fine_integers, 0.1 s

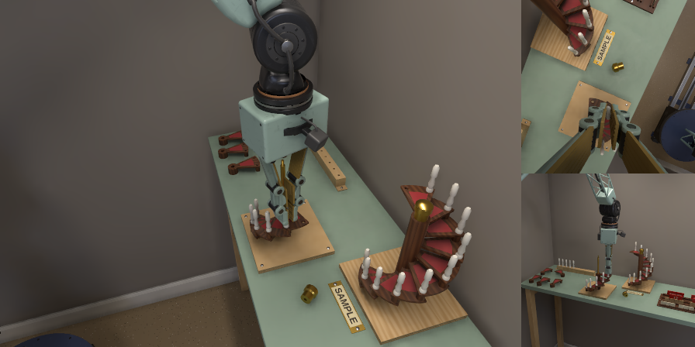R 846 -147 156, 0 0 -100, -97 -26 0, 8. Base. Camera 696 -617 652, 17 76 -63, 96 -27 -7
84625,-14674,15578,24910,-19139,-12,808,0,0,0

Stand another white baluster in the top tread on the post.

84629,-14678,15580,24906,-19137,-25,2604,0,9,0
